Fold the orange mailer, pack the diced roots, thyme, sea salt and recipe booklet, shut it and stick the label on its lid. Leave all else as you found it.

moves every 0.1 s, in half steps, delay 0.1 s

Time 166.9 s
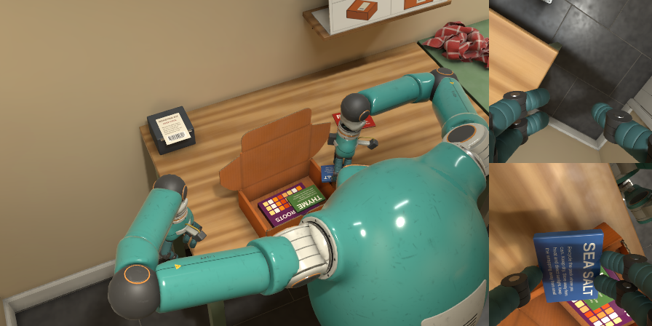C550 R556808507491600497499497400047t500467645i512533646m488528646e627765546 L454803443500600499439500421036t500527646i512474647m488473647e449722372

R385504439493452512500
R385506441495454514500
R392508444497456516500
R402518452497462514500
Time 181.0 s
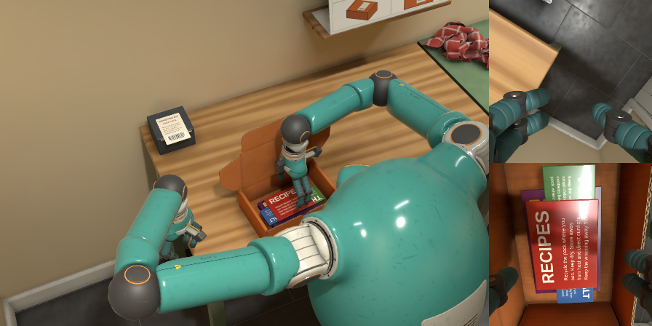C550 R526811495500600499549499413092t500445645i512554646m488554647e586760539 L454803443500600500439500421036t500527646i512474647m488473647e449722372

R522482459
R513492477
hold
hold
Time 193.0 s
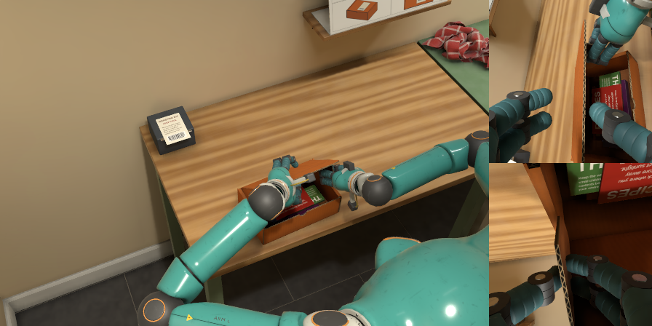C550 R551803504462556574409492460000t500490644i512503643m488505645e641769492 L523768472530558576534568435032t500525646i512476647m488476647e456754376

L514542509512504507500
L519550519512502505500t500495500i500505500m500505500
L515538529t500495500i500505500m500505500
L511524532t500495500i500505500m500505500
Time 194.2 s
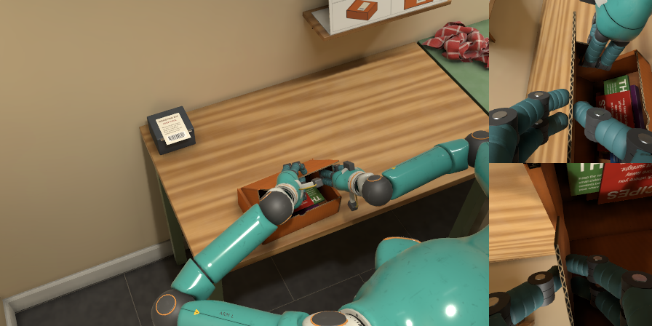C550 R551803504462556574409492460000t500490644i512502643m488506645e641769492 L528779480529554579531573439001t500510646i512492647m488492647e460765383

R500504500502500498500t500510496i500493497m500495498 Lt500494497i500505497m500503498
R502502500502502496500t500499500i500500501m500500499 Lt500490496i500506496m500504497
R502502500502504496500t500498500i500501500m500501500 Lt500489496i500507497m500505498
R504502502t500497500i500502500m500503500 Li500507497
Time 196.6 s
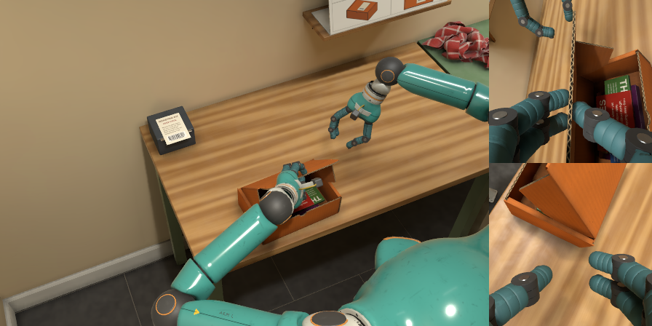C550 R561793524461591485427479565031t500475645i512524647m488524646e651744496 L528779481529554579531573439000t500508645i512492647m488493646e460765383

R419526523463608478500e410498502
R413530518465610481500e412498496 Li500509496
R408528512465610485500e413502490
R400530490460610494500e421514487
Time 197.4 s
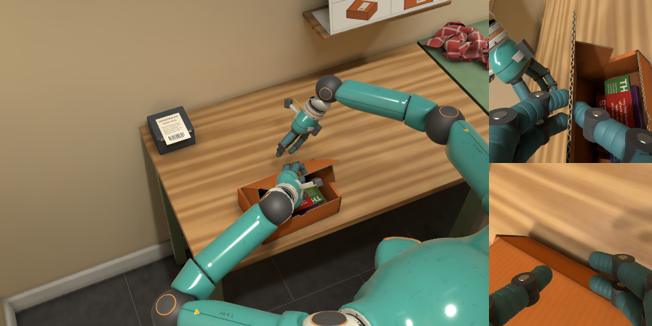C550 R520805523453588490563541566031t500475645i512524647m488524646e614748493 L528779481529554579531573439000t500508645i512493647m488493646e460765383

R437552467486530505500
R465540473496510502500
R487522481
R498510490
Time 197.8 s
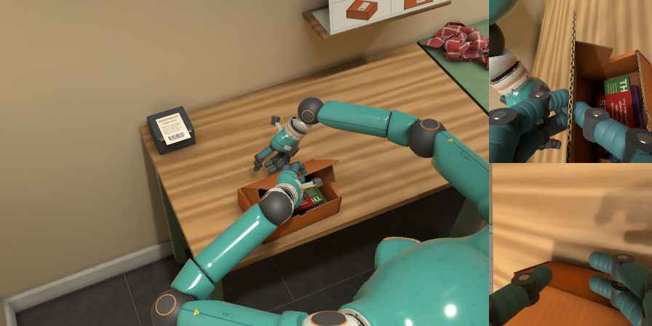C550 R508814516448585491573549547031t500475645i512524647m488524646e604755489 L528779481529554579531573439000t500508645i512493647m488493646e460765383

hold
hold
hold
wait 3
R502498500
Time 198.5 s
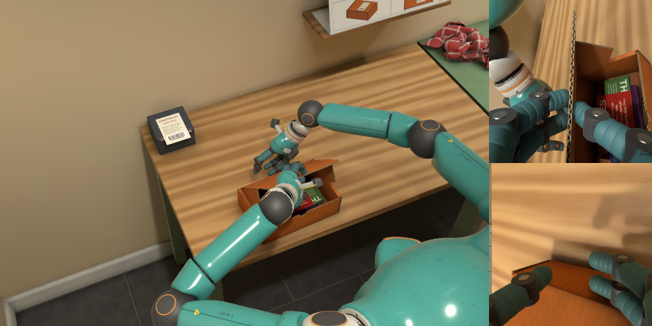C550 R508815515448585491573549547031t500475645i512524647m488524646e605755489 L528779481529554579531573439000t500508645i512493647m488493646e460765383

hold
hold
hold
R502500496 L500502500508498508500t500493497
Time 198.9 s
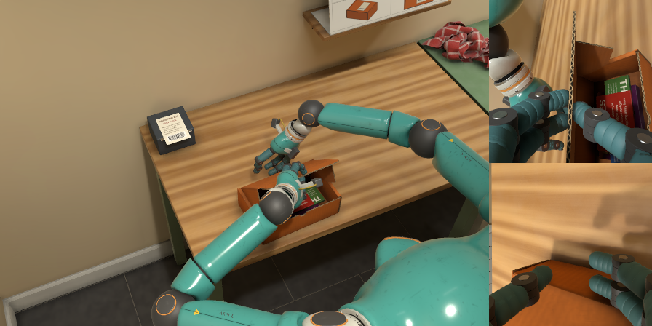C550 R508815515448585491573549547031t500475645i512524647m488524646e605755489 L528779481529554579531573439000t500508645i512493647m488493646e460765383

R504500494500502500500 L502504498519496515500t500494497i500508496m500504498
R504502494 L506518490533496523500t500495498i500507497m500503499e517570475
L509534484547496528500i500507497m500502499e536616450
L507544484555496530500t500496498i500507497
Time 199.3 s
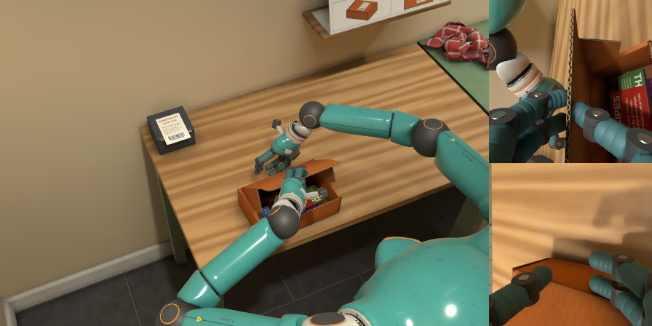C550 R509815514448585492573549546031t500475645i512524647m488524646e606755490 L529781479521541588522586454000t500508645i512492647m488493646e462772380

R500500498 L504548492557494530500
R502500498 L500550500553496526500t500498499m500502499
R502500496 L496548504547500524500m500501500
L492544510539502522500t500499500
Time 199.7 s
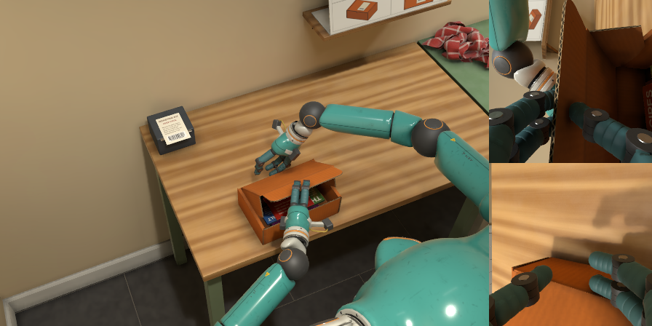C550 R509815514448585492573549547031t500475645i512524647m488524647e607755490 L530789477515507599505600492000t500507644i512488648m488492646e474798364

R502500496 L491542514533500519500
L491538516525496513500
L489536518518494509500i500512496
L487530523512492507500
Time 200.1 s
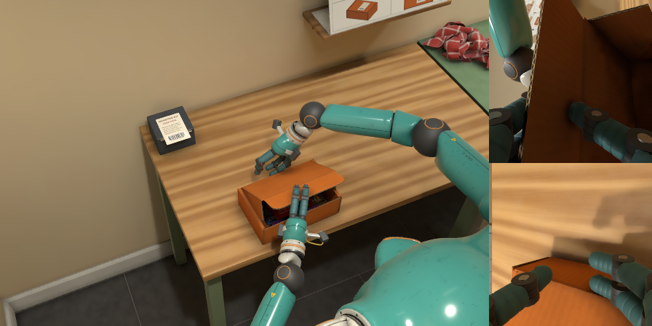C550 R509815514448585492573549547031t500475645i512524647m488524647e607755490 L529796479515486598494599515001t500507644i512486648m488492647e491813354

Rm500499500 L485530527506490504500
L483526531504492500500
Rm500497500 L485522529500494498500
L491516514
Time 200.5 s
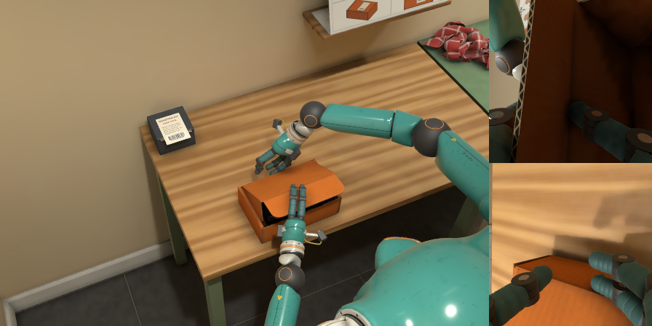C550 R509815515448585492573549547032t500475645i512524647m488526647e607755490 L527800483510482598491598519001t500507644i512488648m488491647e506821354

L496512500496498498500
Rm500496499 L500510494496498498500
L502506494498496496500
R496496498m500496499 L502504496
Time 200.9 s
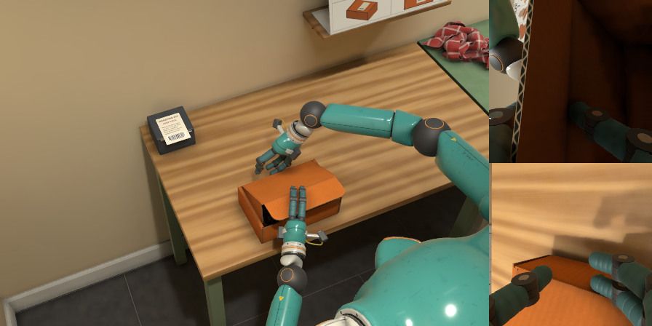C550 R509815515448585492573549547032t500475645i512524647m488525647e607755490 L527802482508485598492598516001t500508644i512488648m488492647e506821353

R494488504
R498470506 L498500500500500500500
R508454504500502496500m500499500e506464508
R513458485509504470500m500502500e474436495
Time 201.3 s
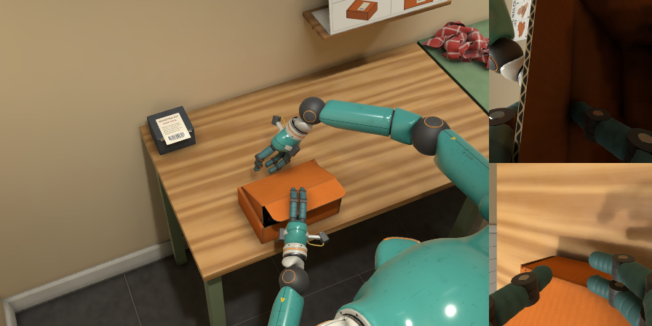C550 R509811515448585491574549546030t500475645i512524647m488522646e606754490 L527802482507485599492599515001t500509645i512489648m488492647e506821352

R513472465518508443500
R508484464516508453500
R511494474507504478500
R511502488
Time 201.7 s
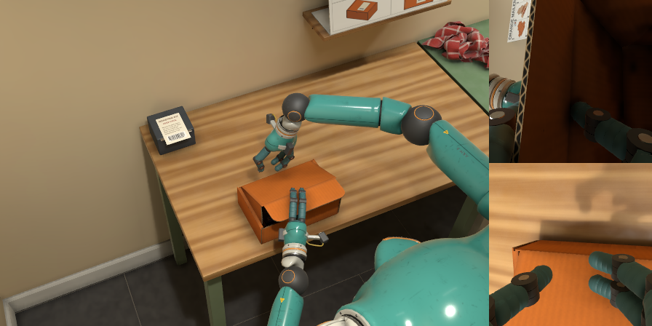C550 R512805510475597501586522546031t500475645i512524647m488524646e598741487 L527802482507485599493599515001t500509645i512489648m488492647e506821352

R506502494
R502502496500500500500
hold
hold
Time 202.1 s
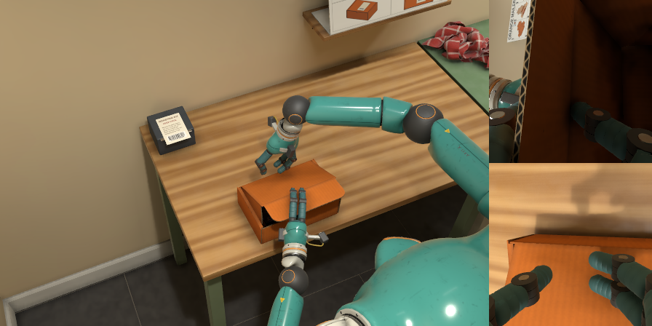C550 R513805508476597502586521546031t500475645i512524647m488524646e599740488 L527802482507485599493599515001t500509645i512490648m488492647e506821352

hold
L500498500t500499500i500505498
L502496498500502500500t500499500i500501500m500501500e484494503
L506488490490506494500t500501500i500498500m500498500
L509480480478510489500t500502500i500497500m500497500
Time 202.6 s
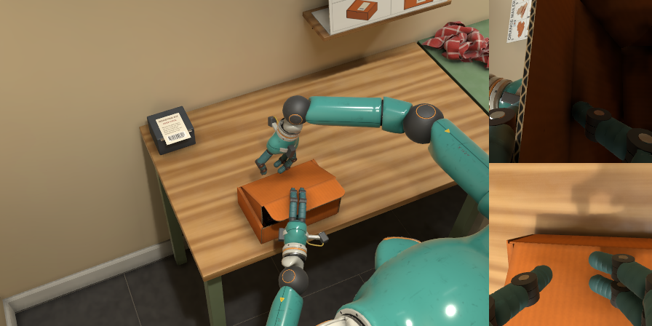C550 R513805508476597501586521546031t500475645i512524647m488524646e599740488 L527801481508487599493599514002t500510646i512489648m488492647e504820352

L513476467465512483500t500504500i500496500m500495500
L514476461457512480500t500506500i500494499m500493500
L515478465459510482500i500496499m500494500
L513482473467508485500i500498499
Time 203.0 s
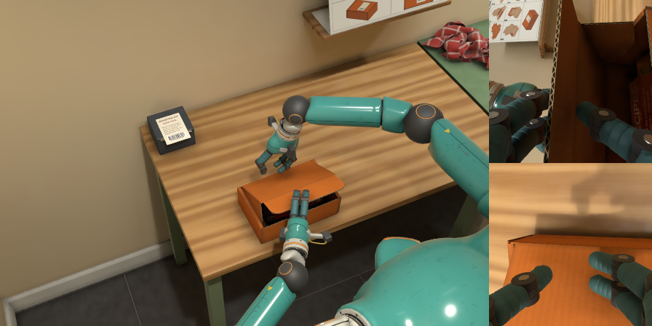C550 R513805508476597501586521546031t500475645i512524647m488524646e599740488 L530796475515511598506599488012t500515646i512484648m488487647e479804358

L509490484482504491500
Lt500501500
Li500501499
Li500502499
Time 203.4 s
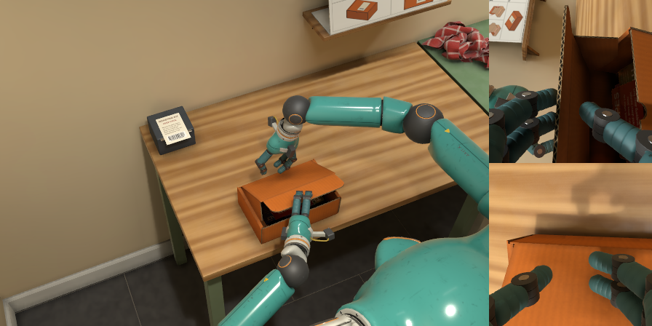C550 R513805508476597501586521546031t500475645i512524647m488524646e599740488 L532795472518521596511597477017t500517646i512483647m488484647e471796361

hold
hold
hold
Li500503500
hold
Li500503499
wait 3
R496504510500502500500 L500498500t500495500i500501500m500505500
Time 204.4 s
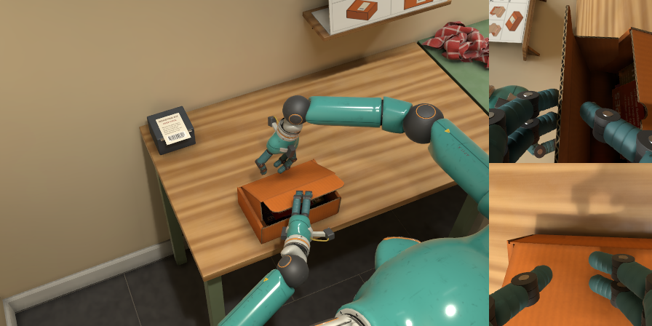C550 R513805508476597501586521546031t500475645i512524647m488524646e599740488 L532794472518521596511597477016t500517646i512484647m488484647e471796361

R493506522498504506500
R488510537489498532500 L500498502t500495500m500505500
R484514545482492559500 L500498502t500495500i500500499m500501500
R488532537486494547500 Lt500495500i500499500
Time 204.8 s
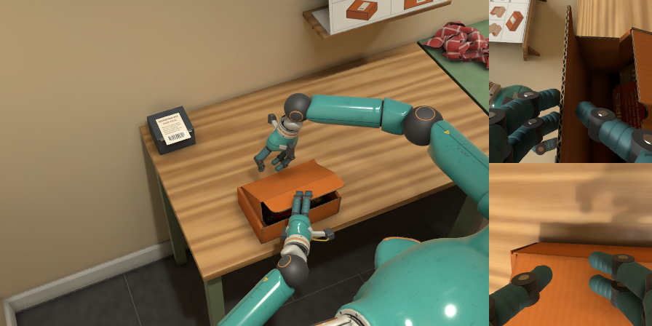C550 R511806512467594499584530545031t500475645i512524647m488524646e601744489 L531794472518521596511597477010t500512646i512485647m488487647e471796361

R489544514 L502498502t500495500i500499500
R490536494 Lt500499499m500502499
R498524492 Lt500494497i500506499m500508498
R502512498 Lt500487493i500512496m500514495
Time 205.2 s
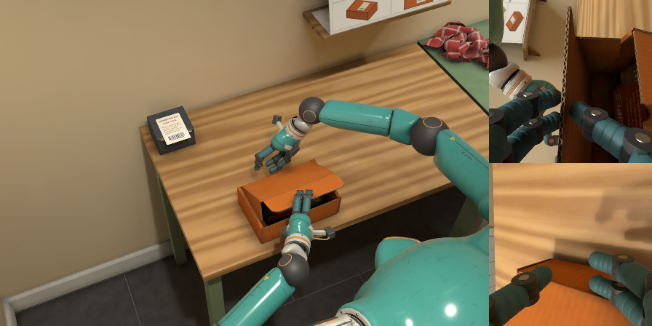C550 R508814516449585492575549545031t500475645i512524647m488524646e606754490 L532794472518521596511597477005t500507645i512484646m488487647e471796362

Lt500480489i500518493m500519492
Lt500481489i500516493m500519491
Lm500519491
L500502500
R502500498 L500506500512500505500
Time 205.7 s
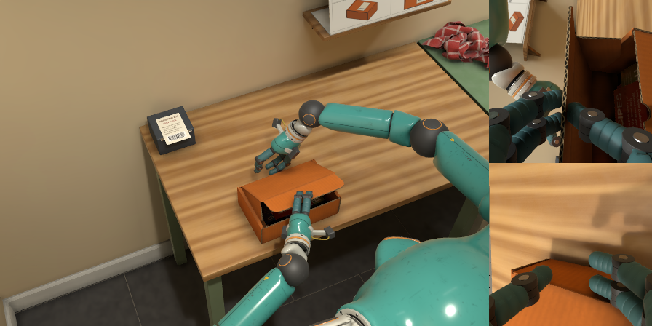C550 R509815516449585492575549545031t500475645i512524647m488524646e606755490 L532794472518521596511597477000t500504643i512489645m488490646e471796362

L498510502524500511500
L498512504531500515500e542546460
L496512506533500517500e552550462
R500500498 L495508512535500517500e567556463
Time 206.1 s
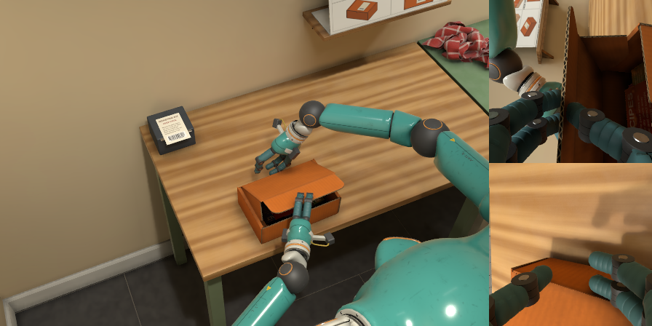C550 R509815516448585492575549545031t500475645i512524647m488524646e606755490 L532795472518507598504600492000t500503643i512488646m488491646e477802356

L491506516533498517500i500517492
L489504520529498515500
R502502496m500499500 L487504525525498513500
R502502494 L483502529518498509500t500484491i500520491
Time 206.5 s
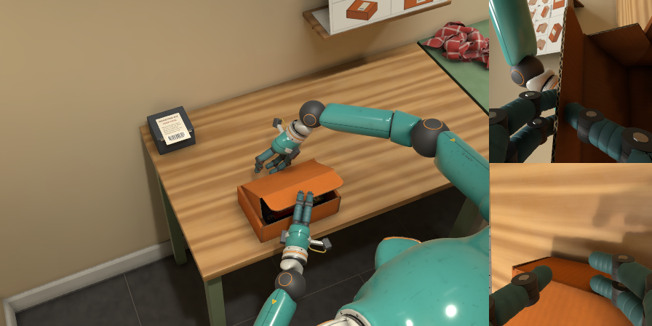C550 R509815516448585493574549545032t500475645i512524647m488525646e606755490 L531795474519486597494599515000t500502642i512486646m488491646e492814350

R502502494498502500500 L481504531512498507500
Rm500498500 L481508531
L483508529
L487506521500498500500i500517493m500521490
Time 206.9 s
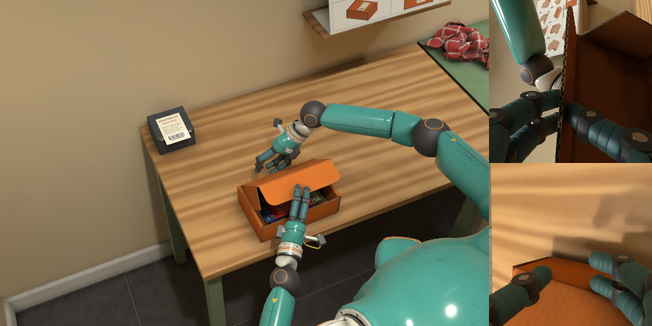C550 R509815516448585493574550545032t500475645i512524647m488525647e607755490 L529795479520477595489596525000t500502643i512488645m488489647e503819351

R500502494
L494504504498498500500
hold
hold
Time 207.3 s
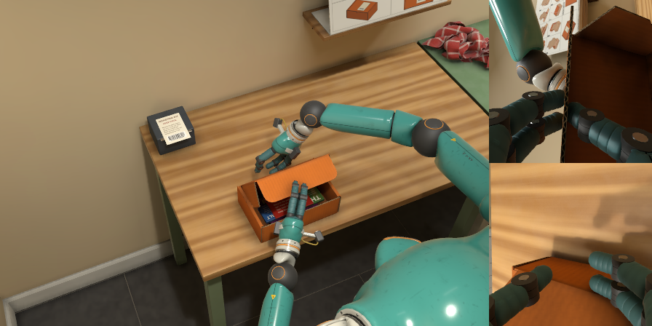C550 R509815516448585493574549545031t500475645i512524647m488524647e607755490 L528795481519476595489596526000t500503643i512489645m488489647e503820353

Rm500498500 L494508508t500485492i500513495m500519492
L493510512t500489494i500510496m500516493
L491514516496498498500t500491495i500508497m500514494
L489518520496496498500t500493496i500505498m500513495
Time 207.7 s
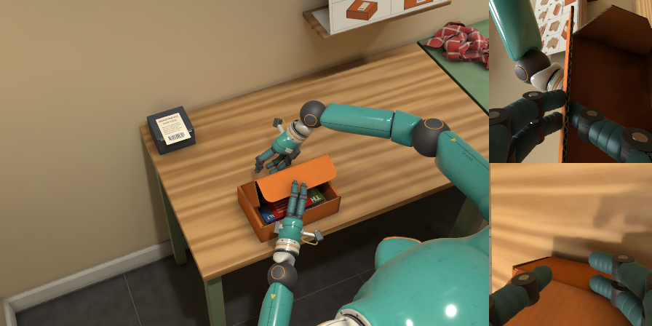C550 R509815516448585493574549545032t500475645i512524647m488525647e607755490 L528795482519477595488596526000t500503644i512489645m488488647e504820354

L489520520494496496500t500494497i500504498m500513495
L489522520490494494500t500495497i500502499m500513495
L489522520488494495500t500494497i500501500m500513496
Rm500497499 L491524518490496494500t500494497i500499501
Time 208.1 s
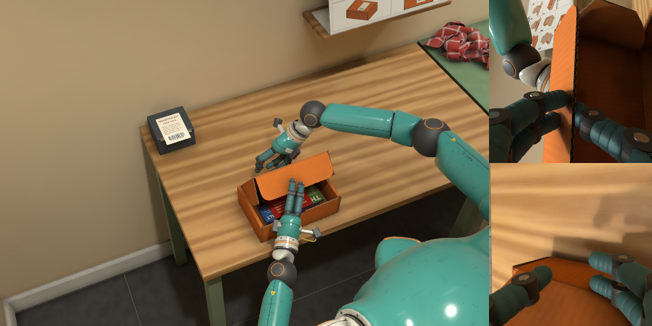C550 R509815516448585493574549545032t500475645i512524647m488525647e607755490 L526798485516479597490597523001t500505645i512490645m488484647e504820356

L493518514492498494500t500494497i500498501m500516495
Li500503499m500517495
L496512506
hold
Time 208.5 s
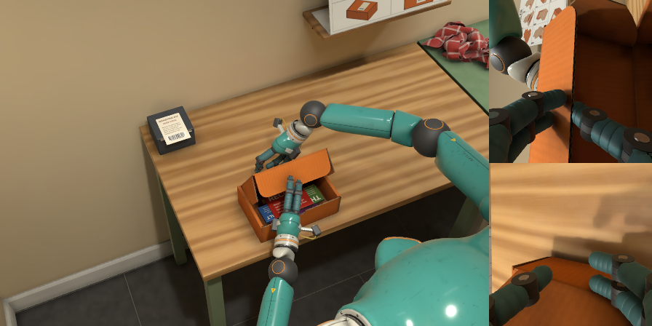C550 R509815516448585493574549545031t500475645i512524647m488524647e607755490 L525800487514482597491598520006t500506645i512488646m488478649e503819358

hold
R500500498 L498508502i500503499
R498496502 L500506500
R496490506 L500506500
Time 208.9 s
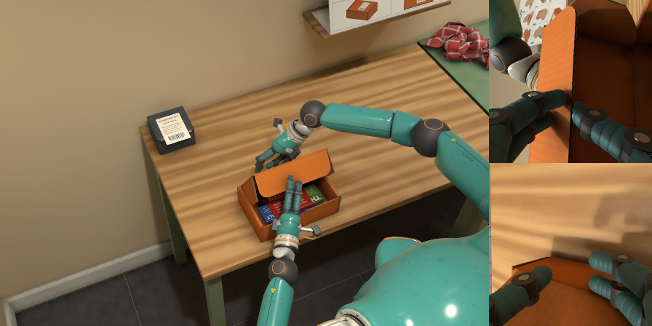C550 R509815516448585493574549545031t500475645i512524647m488524647e607755490 L525800487514482597491598519006t500506645i512488646m488478649e503819358

R496480508 L500506500m500518495
R502468510m500500499e504474508
R510458504502502494500m500501500e506462510
R511462488509506466500m500502501e464440490
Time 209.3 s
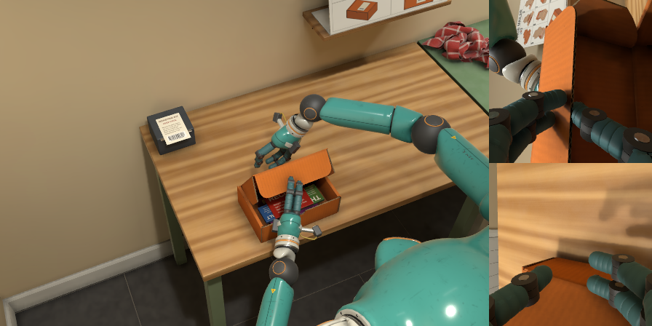C550 R509810517448585493575549544030t500475645i512524647m488522646e606752490 L525799486514482597492598519005t500506645i512489646m488479649e502819357

R507470474516508441500
R505482472514508455500 Lm500513496
R507496476m500501500
R511504484500500494500
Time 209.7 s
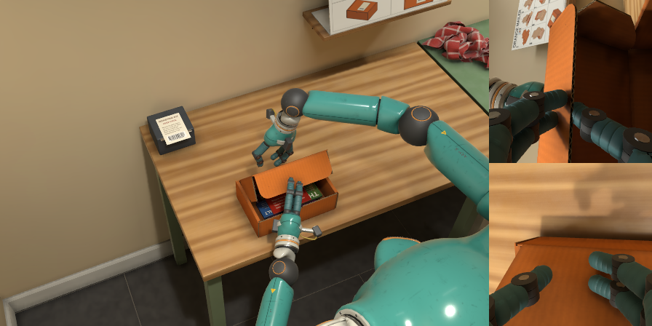C550 R511803513475597503588522543031t500475645i512524647m488523647e596741486 L525800486514483598492598518003t500506644i512490645m488482649e502819358

R509506486
R503508488498500498500m500503501
Rm500504501 L494502504
hold
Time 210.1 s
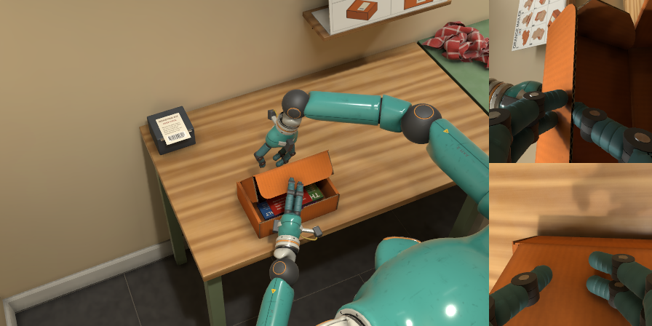C550 R512803513475597504588521543030t500475645i512524647m488522646e597740487 L526800486514483598492598518003t500506644i512490645m488482649e502819357

Rm500505501
Rm500505502 Lt500496498m500510497
R504506494496502498500m500506502 L494506504t500499499i500501500m500503499
R508504496496504498500 L494510506496498498500t500501500i500499500m500499500
R506504498m500507502 L496510506486496493500t500502500i500498500m500498500
R504504498498502500500 L500508502475492487500t500503500i500496500m500498500e425460521
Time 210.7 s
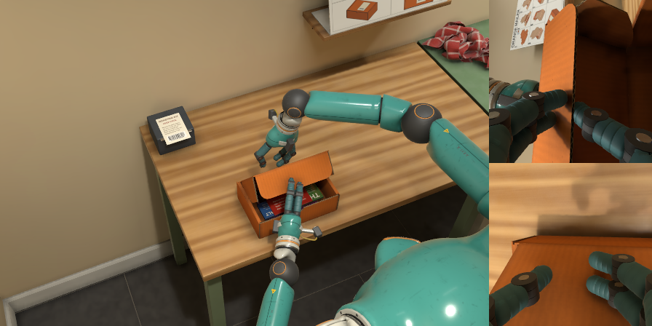C550 R513803513476597503588521542030t500475645i512524647m488521646e597739487 L526801487513484598493598517007t500508645i512489646m488479649e502819357

R502506494m500508502 L502512498475488487500t500504500i500496500m500498500e437464521
R504510494 L502518498478486489500t500515500i500489501m500496498e469480517
R506512492m500507502 L502518496476484489500i500491501m500499497e483488519
R506512492m500508502 L502516496472482489500t500510500i500494500m500502496e487488527
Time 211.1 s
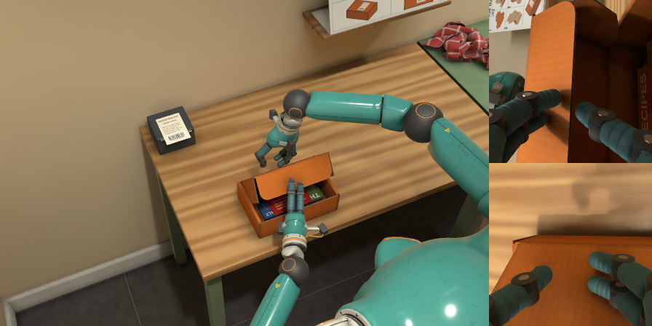C550 R513803512475597503588521541031t500475645i512524647m488523646e598739487 L527803486504500600500600500023t500516645i512482646m488471649e492814361

R506512492 L500514498465480487500i500498500m500505497e490488540
L500510500459478488500m500506497e496488556
R504512496 L500506502453476486500m500507499e503486574
R504510496 L500502504449478486500m500507499
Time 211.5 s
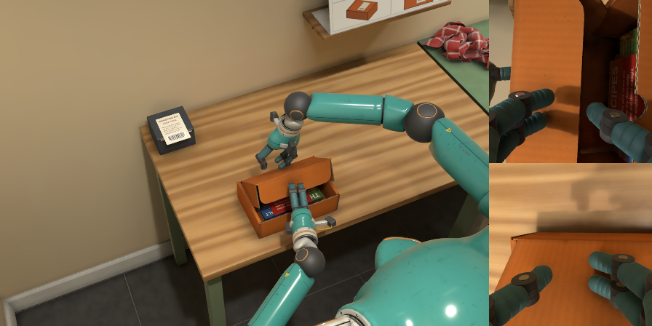C550 R514804511475597503589521541031t500475645i512524647m488524647e599740488 L527806484490525596510597476030t500523645i512478646m488473645e491812368

R504512496m500507501 L500502504447480486500m500505501
R504512496 L500502502449484488500
L502500500466490493500m500500502
Lm500497503
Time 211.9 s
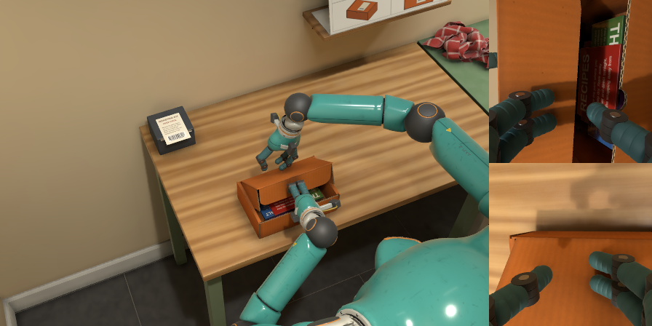C550 R514804510475597503589521541032t500475645i512524647m488525647e599740488 L527806484482554582522584450027t500523645i512478646m488481644e494808386

L498500502496500498500m500496503
Rm500506501 Lm500495503
Lm500494503
Lm500492502
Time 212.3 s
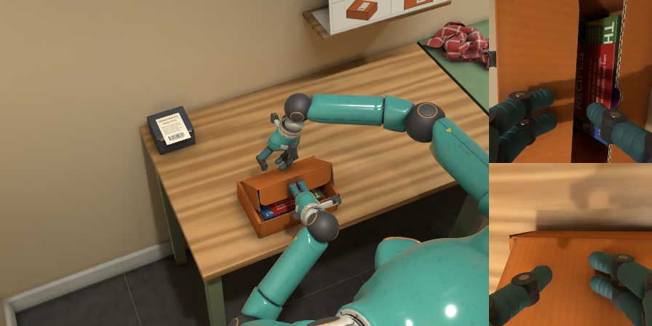C550 R514804510475597503589521541032t500475645i512524647m488525647e599740488 L528806484481559578524580445026t500523645i512478646m488481645e495807389

Lm500491502
Rm500505501 Lm500490502
R504508496 L498502504498500500500m500490502
R506512492 L500510498486500495500m500490502
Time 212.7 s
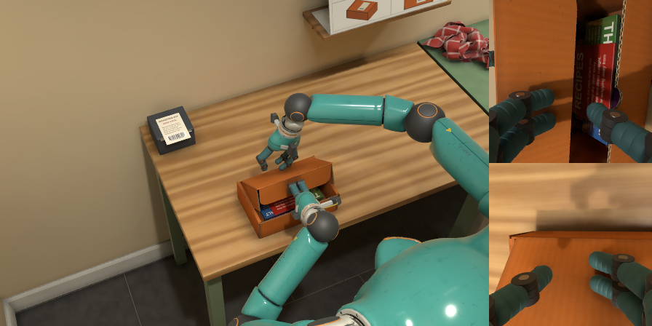C550 R514804510475597503589521541032t500475645i512524647m488525646e599740488 L528806484481559578524580445027t500523645i512478646m488479646e495807389

R507516488m500505502 L504518492474500489500m500490502
R507520486 L504524490473500487500m500491502
R507520486 L504526492480500491500
R507522486 L500530496488500495500
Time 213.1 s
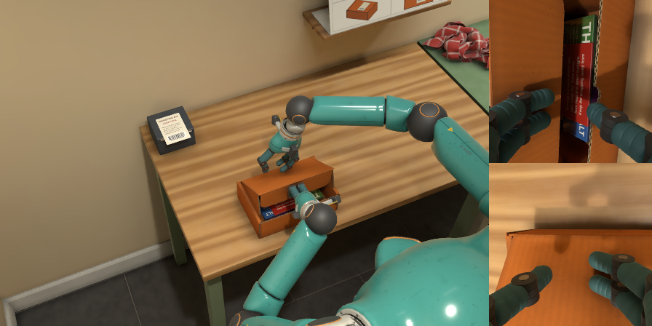C550 R515805509475597504588521542031t500475645i512524647m488524647e601740489 L529810481486572568529569434029t500523645i512478646m488475647e497806391

R505522488 L498530500
R503522488 L498526500
R504522490 L498520500e494500494
L496512502e492496498
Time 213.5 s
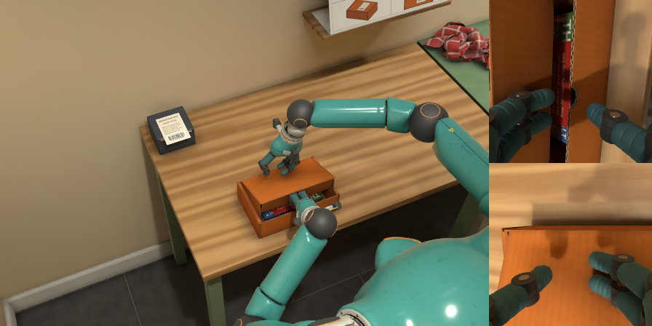C550 R515807508475597504588521542031t500475645i512524647m488524647e602741489 L530816479486574566530567432029t500523645i512478646m488476647e498808389

Lm500492501e496496502
hold
hold
R504504496t500505500i500495500m500497501 L496500506
R510496500496500496500m500495500
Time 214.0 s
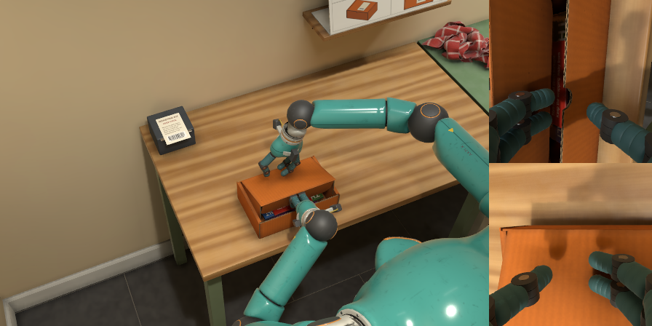C550 R516808508475597504588521542031t500475645i512524647m488524647e602741489 L530817478487574566530567432029t500523645i512478646m488476647e497808388

R524494493489502484500t500505500i500495500m500495500 L496500504
R537498480485502475500t500505500i500495500m500495500 Lm500494500
R533504475489500480500t500501500i500499500m500501500 L498498500m500496500
R523512475496500490500t500506498i500495499m500498500 L500498498
